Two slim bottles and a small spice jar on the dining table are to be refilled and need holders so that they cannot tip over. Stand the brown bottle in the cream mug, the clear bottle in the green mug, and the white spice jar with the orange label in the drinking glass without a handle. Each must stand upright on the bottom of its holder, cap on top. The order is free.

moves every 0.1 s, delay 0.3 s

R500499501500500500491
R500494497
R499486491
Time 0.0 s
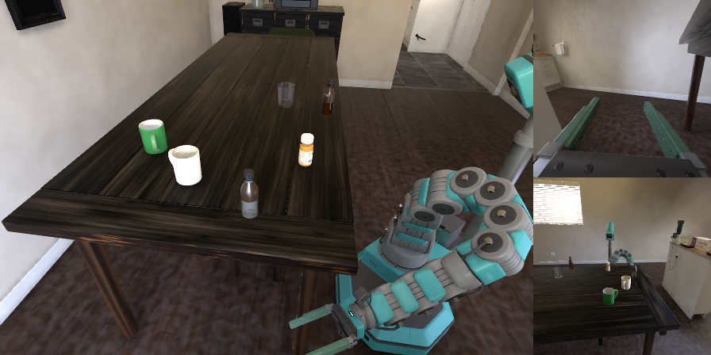C536 R521680341406507466468520593080e634638372

R497475484
R496464476e501482504
R497454479e497470508
R499447486e500469512
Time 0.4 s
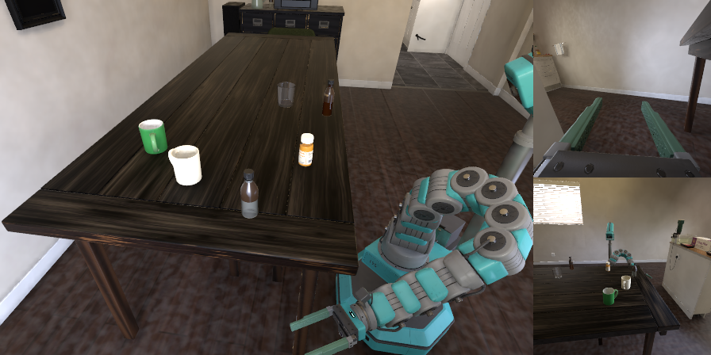C536 R520675337406507466468519593071e636637372

R500445495e503470516
R501443498e501466519
R499445503e496461521
R498444505499500500500e492457524
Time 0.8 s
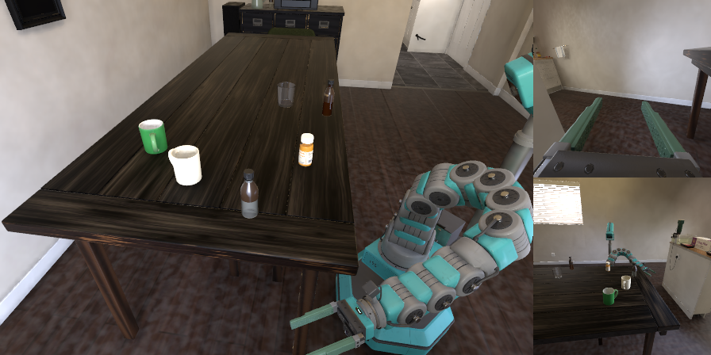C536 R519654330406507466468519593071e636624377

R493452516500502498500
R486463532501504497500
R483472543501506496500
R482479549501507495500
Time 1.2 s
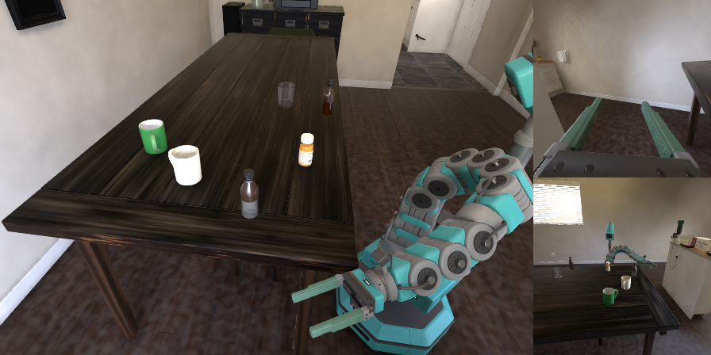C536 R517632333406510468470520593071e631604389

R482482551501508494500
R484482551501508494500
R487482553501509494500
R490483553501509493500e480482546
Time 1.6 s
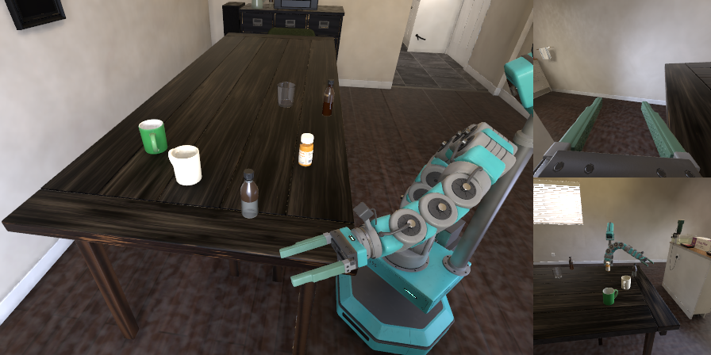C536 R510621353404518477481520596071e621590407

R492484553502509493500e482486545
R495484554502509493500e487489541
R499483554502510493500e491491538
R501483554502510493500
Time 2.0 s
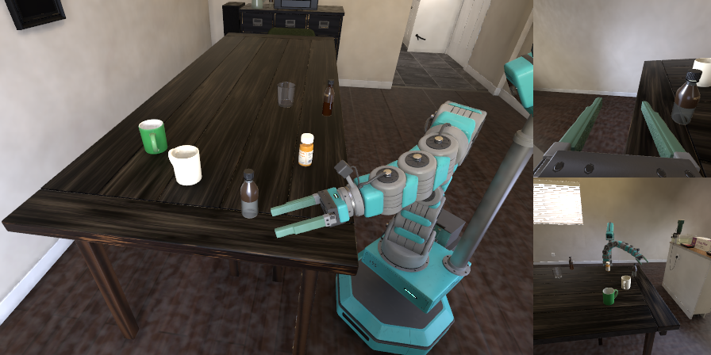C536 R505614376405528489494519598071e613582427

R505487555502510493500
R509492556502511493500
R512496555502511493500
R515500555502511492500
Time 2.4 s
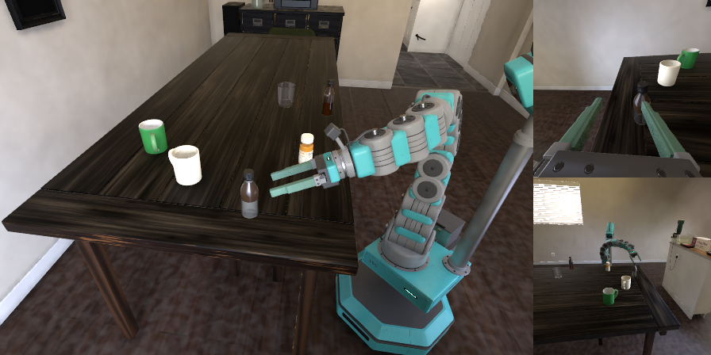C536 R505607399408538501508517598071e610578445

R519500555502510492500
R522500553502510492500e508500527
R525501552502511492500e509500525
R528501550503511492500e512500523
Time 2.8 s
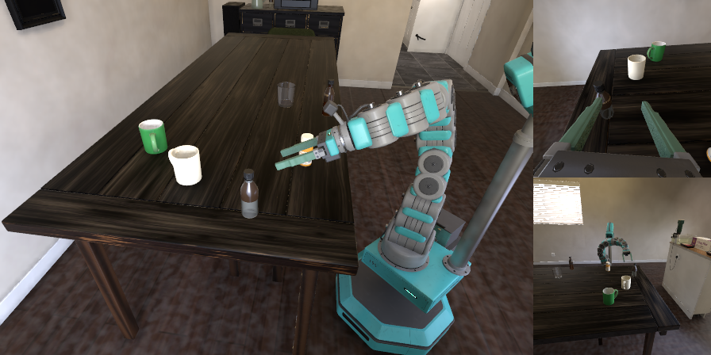C536 R512606423413548514523513597071e614578458

R531500549503510492500
R532501547502510492500
R532501543502509493500e521498515
R531500538502508494500e528497506
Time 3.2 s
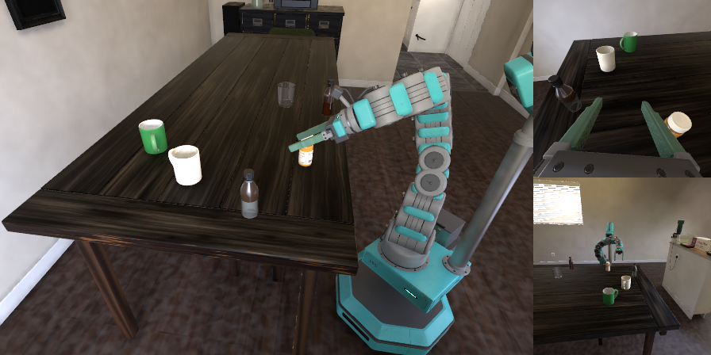C536 R524607445422556526536507593071e619578470

R525501529502507495500e524497500
R517500518501505496500e516497498
R509500509e510497497
R503500504
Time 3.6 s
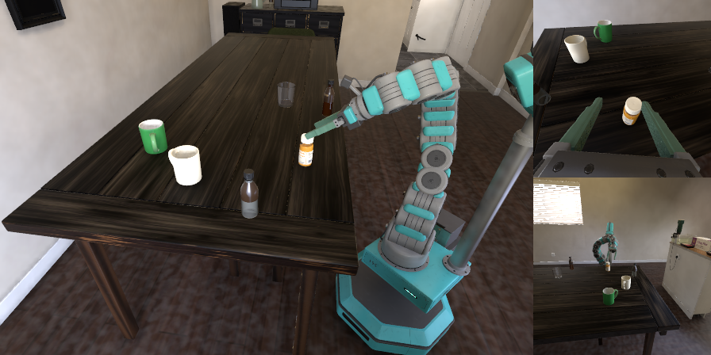C536 R537608461430562535546501589071e629578476

hold
R499500500500501500500
hold
hold
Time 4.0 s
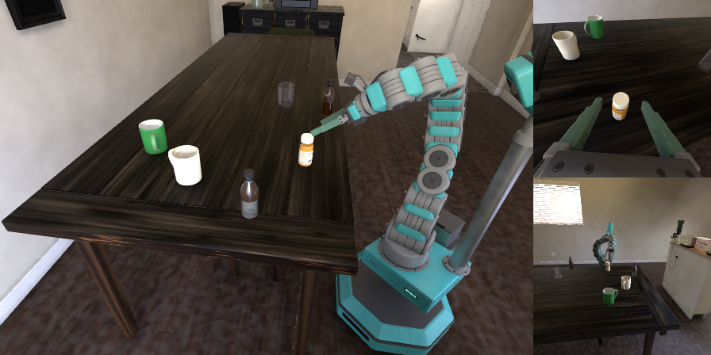C536 R539607464432563537548500588071e632577475

R497503500
R494507501
R490512504
R486517506
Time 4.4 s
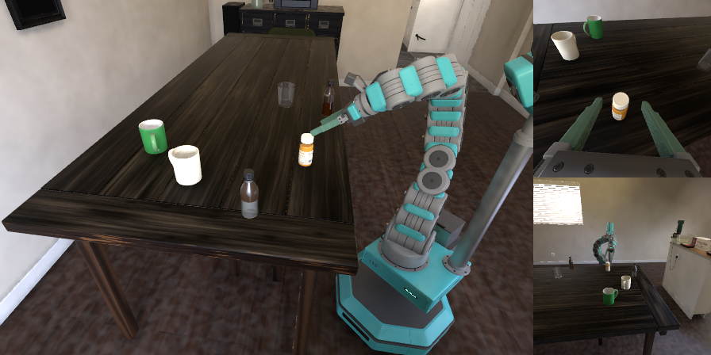C536 R539608464432563537549501587071e632577475

R486518507
R488517507500500500482
R491513505
R494508502
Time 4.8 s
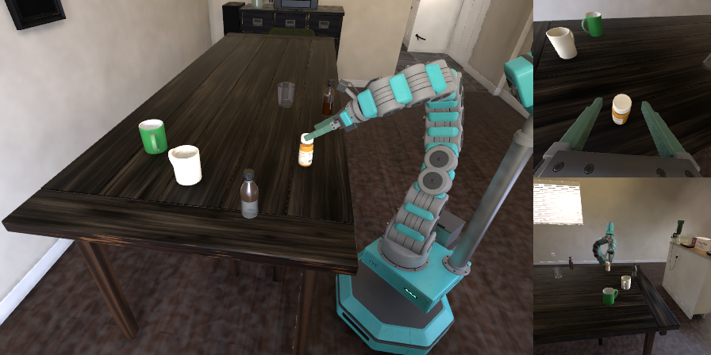C536 R534615466432563538549500587071e628580477

R497503501
hold
R499500501
R499500500500500500474
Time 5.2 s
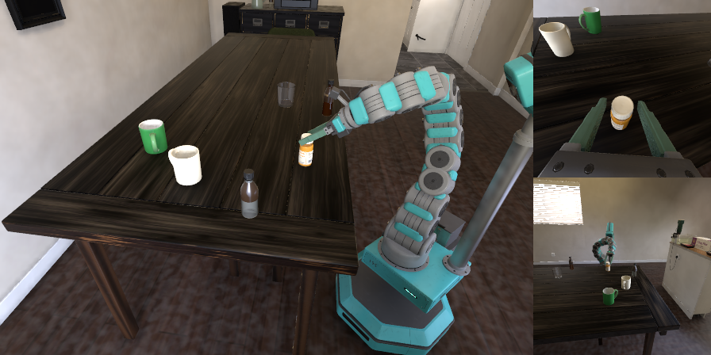C536 R531619468432563537548500587053e626582478

hold
hold
hold
hold
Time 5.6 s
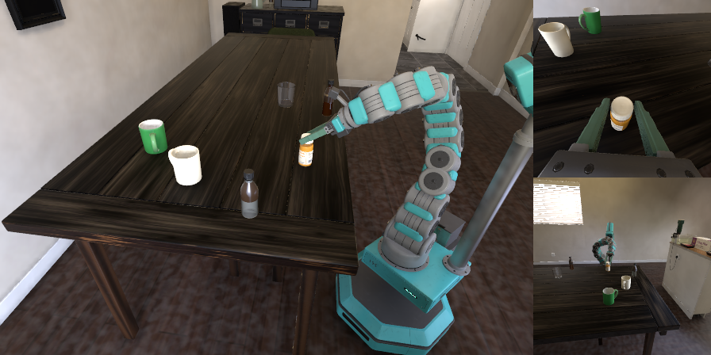C536 R531619468432563537548500587039e626582478

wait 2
R500494500e499494500
R500486500e499486500
R499479500e499480500
R499476499e499478499
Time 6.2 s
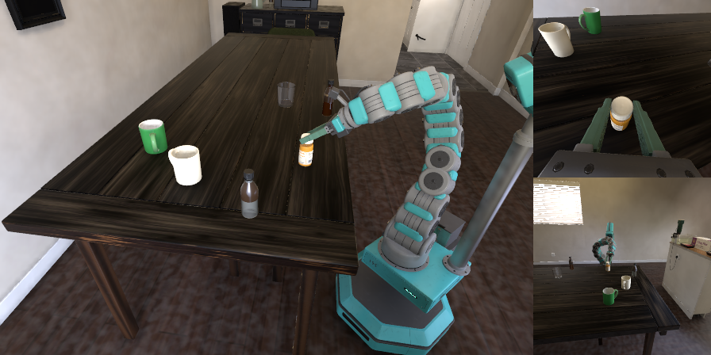C536 R531618468432563537548500587038e626581478

R500476499e500478499
R500481499e500480499
R499490500e500486500
Re500494500
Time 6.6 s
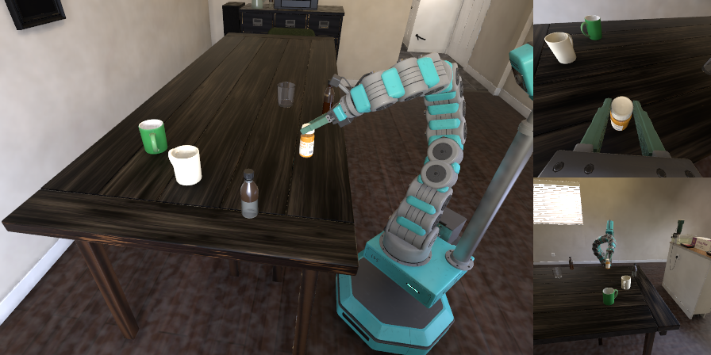C536 R531608468432563537549501587038e626572478

hold
hold
hold
R500498501
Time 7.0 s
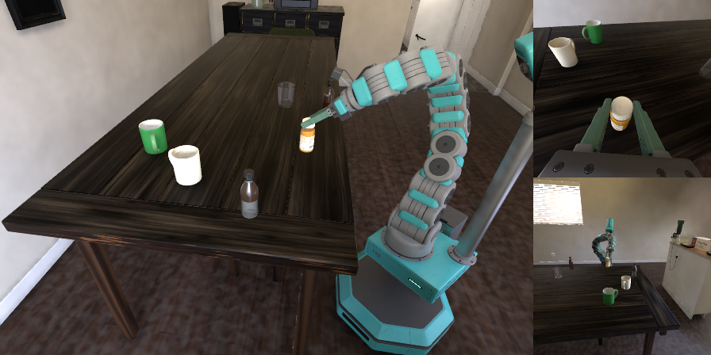C536 R531605468432563537548500587038e626568478

R500494505500501500500
R499489512501502500500
R497487526501503501500
R496486539501505501500
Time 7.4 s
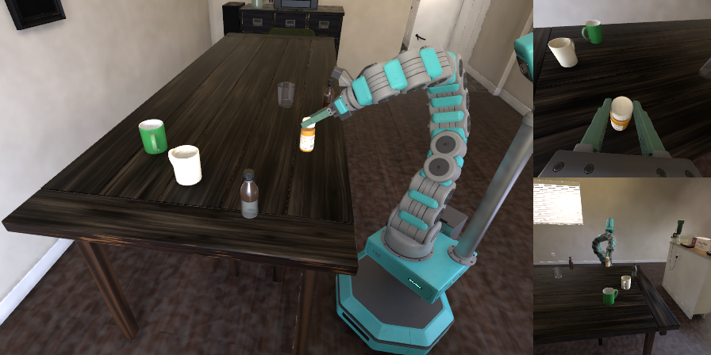C536 R531604469432563538549501587038e626568478

R497486548502506501500
R496487551502506502500
R496487554502507502500
R496488554502507502500
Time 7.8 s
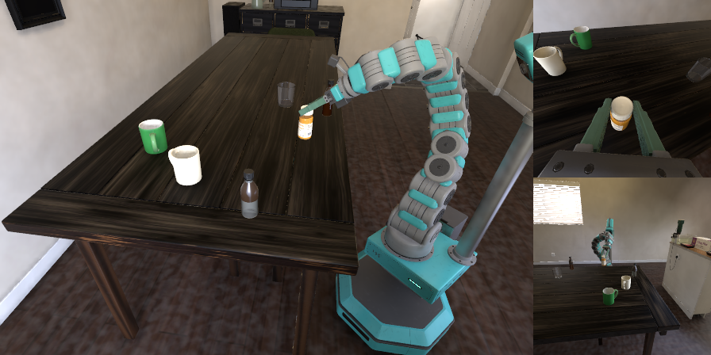C536 R530599484434562543554500584038e627569484

R496490553502507502500e497508517
R496491554502507502500
R496493554502507502500
R496494554502507502500
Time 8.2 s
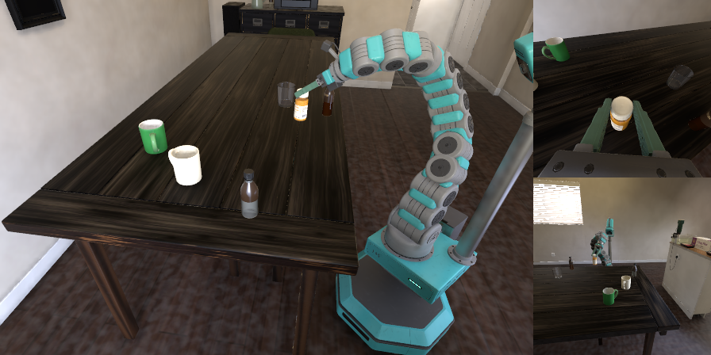C536 R528594508438560550562500578038e626572491

R496496554502507502500
R497496555503507502500
R496496554503507502500
R496496553502507502500
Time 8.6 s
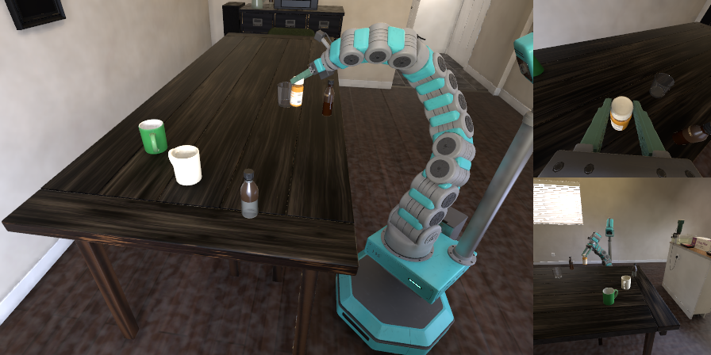C536 R527592532442558557570500571038e623574497

R496496553502507501500
R496496554503507502500
R495498553503507502500
R496499552503507502500
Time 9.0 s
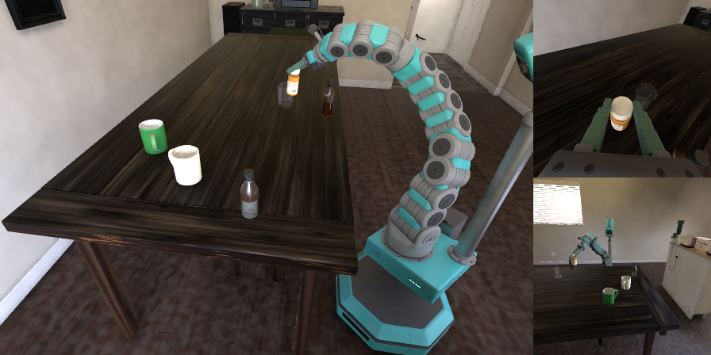C536 R525591556447556564577500564038e617575501

R497500548503507502500
R497502540503506501500
R497502528503504501500
R498500517502503501500
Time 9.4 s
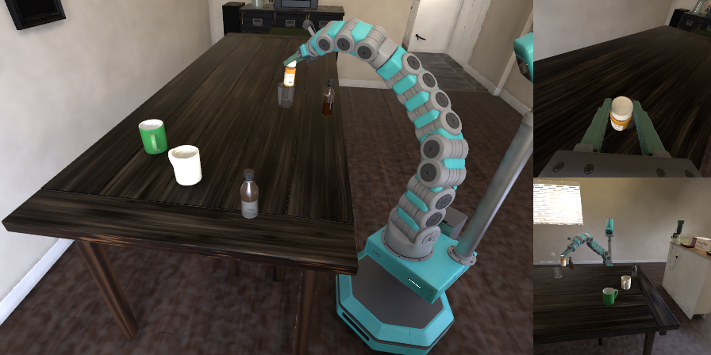C536 R523591580452554569583501556038e606577504

R499499508
hold
hold
hold
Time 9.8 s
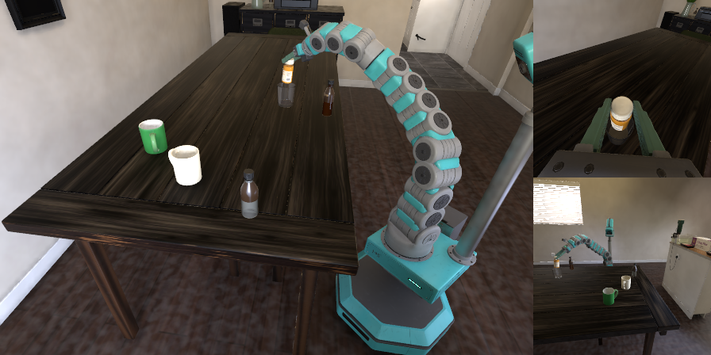C536 R523592589455552572585500553038e600579505

hold
hold
R500498498
R500498497
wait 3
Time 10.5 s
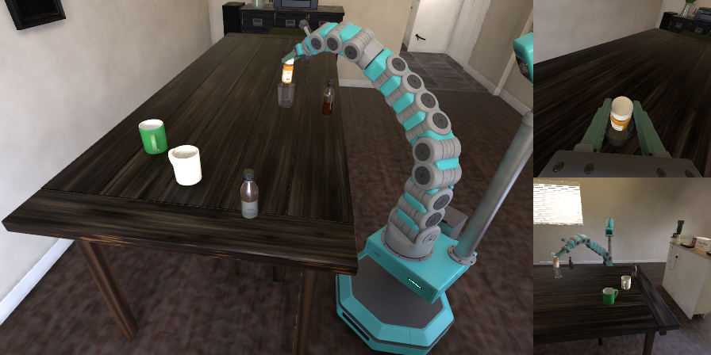C536 R523592589455552573585500553038e600579505

R499506500499500499500
R499515502497500498500
R498525503496500497500
R497531503495500497500
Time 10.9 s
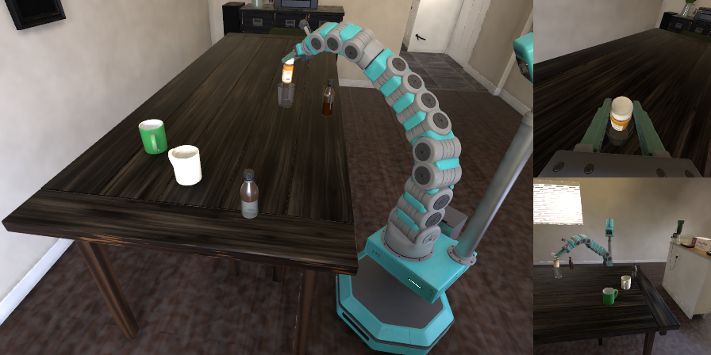C536 R522593589455553572585500553038e600579505

R496534503494500496500
R497532503494500496500
R498524500
R500517499e507512510
